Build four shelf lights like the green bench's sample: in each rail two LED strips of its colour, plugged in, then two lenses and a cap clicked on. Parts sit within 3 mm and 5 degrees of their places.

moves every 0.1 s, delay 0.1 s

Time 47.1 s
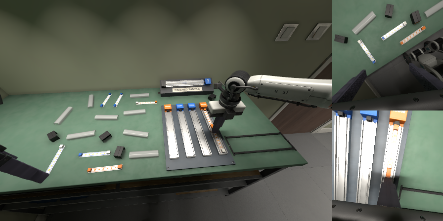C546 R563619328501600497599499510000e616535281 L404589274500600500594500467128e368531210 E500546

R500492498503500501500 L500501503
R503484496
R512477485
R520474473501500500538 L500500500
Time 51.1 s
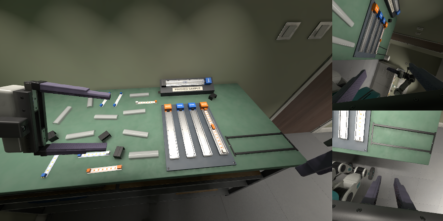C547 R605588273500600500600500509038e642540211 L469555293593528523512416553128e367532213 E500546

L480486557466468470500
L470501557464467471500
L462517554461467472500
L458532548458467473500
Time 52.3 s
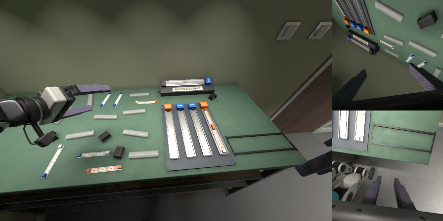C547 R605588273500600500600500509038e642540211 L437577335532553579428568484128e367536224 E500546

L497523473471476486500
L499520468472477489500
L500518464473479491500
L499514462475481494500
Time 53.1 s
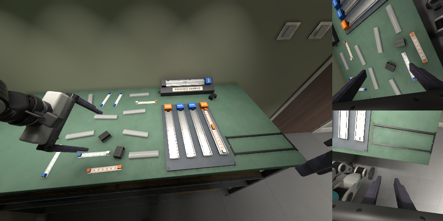C547 R605588273500600500600500509038e642540211 L436592307514593535486536408128e369539236 E500546

L495500468484489503500e502505510
L495498471487491503500e503505509
L495498474489492503500e502504506
L495497479490493504500
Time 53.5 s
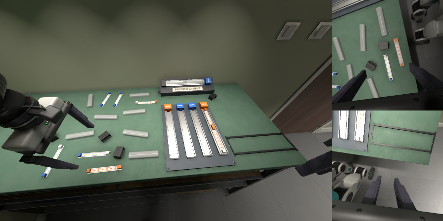C547 R605588273500600500600500509038e642540211 L434591292507599514502514401128e370540240 E500546

L495497483492495504500
L496497487494496503500
L497497490496497502500
L498498495
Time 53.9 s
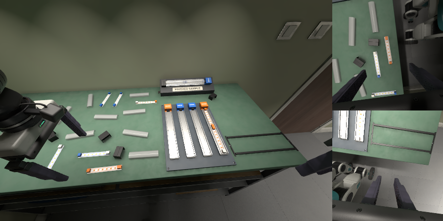C547 R605588273500600500600500509038e642540211 L432590284501600502511502401128e370540242 E500546

L499500498499500500500
hold
hold
hold
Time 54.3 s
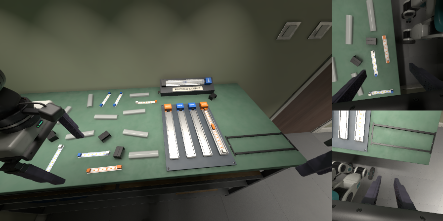C547 R605588273500600500600500509038e642540211 L431590283500600500512500401128e370540242 E500546

L500506500
L500513500
L500522500
L500529500500499500460
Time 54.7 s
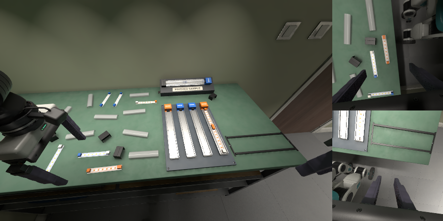C547 R605588273500600500600500509038e642540211 L431594283500600500512500401128e370541242 E500546

L500533500500499500460
L500533500500500500460
L500528500501500500460
L500522500501500500460
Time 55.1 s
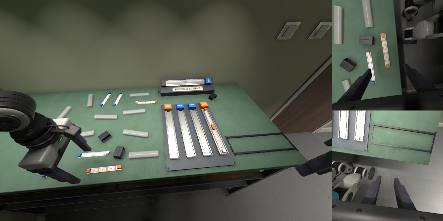C547 R605588273500600500600500509038e642540211 L431608283500600499512499401085e370544240 E500546

L500515500500500500460
L500509501500500500464
L500504500
hold
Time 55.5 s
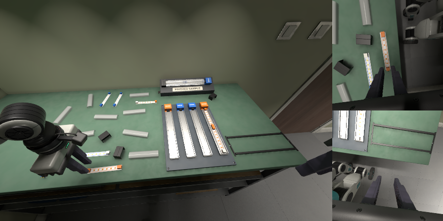C547 R605588273500600500600500509038e642540211 L431614283500600500512500401021e370546239 E500546

hold
L500506500
L501513500
L501516500
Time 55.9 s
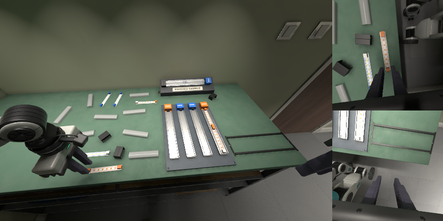C547 R605588273500600500600500509038e642540211 L431616283500600500512500401021e370546239 E500546

L500515500
L500511500
L500506500
L500503500
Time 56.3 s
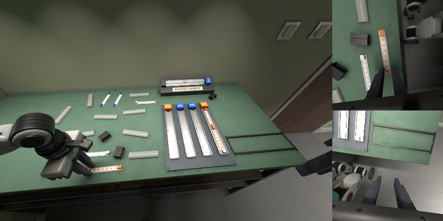C547 R605588273500600500600500509038e642540211 L431621283500600500512500401021e370548239 E500546

L500501500
hold
L500500500500500500479
hold
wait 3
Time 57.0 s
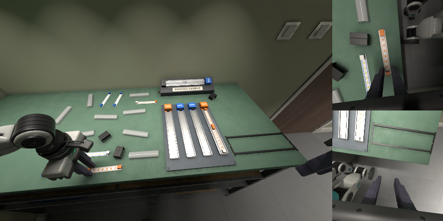C547 R605588273500600500600500509038e642540211 L431622283500600500512500401021e370548239 E500546

hold
hold
hold
L500493500
L502485500500501500500
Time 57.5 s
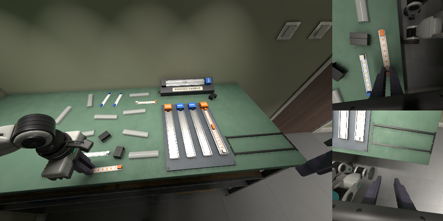C547 R605588273500600500600500509038e642540211 L431622283500600500512500401011e370548239 E500546

L508476500500506500500
L517472500500513500500
L529478500500522500500
L538488500500529500500
